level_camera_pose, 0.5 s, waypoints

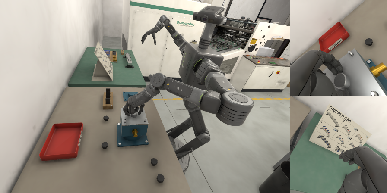R 72 275 1329, 0 100 0, -100 0 2, 96, tips 15 -12 123, 21 106 124, 4 106 125, -13 107 122, -28 104 102. L 4 476 569, 0 100 0, 98 0 20, 41, tips 15 -19 125, 24 -75 126, 7 -75 126, -10 -40 66, -21 -39 60. Base. Camera 641, 7 54 84, 99 -13 0
R518569582500600500400500502096t500500500i500500500m500500500r500500500l500500500 L501619392500600500598500520041t500500500i500500500m500500500r500500500l500500500 B500500500

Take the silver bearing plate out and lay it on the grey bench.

L501619392500600500598500520026t500495500i500510500m500510500l500499499
